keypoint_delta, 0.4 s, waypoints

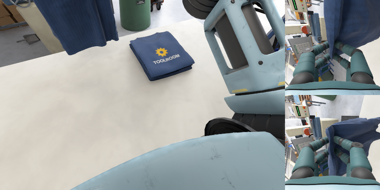R -188 128 610, -32 59 74, 24 81 -53, 3, tips 17 -11 129, 19 8 128, -19 9 129, -19 -11 130. L -362 128 531, -33 59 74, 24 81 -53, 2, tips 19 9 128, 19 -9 129, -19 -9 129, -19 8 128. Base. Camera 541, 0 86 52, 100 0 0

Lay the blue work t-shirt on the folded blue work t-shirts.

R502500501501503497499496502t501524486i500468477m500466475r500536474 L502500501498496502501503497t499479488i500533476m500533476r500468476 B512385500
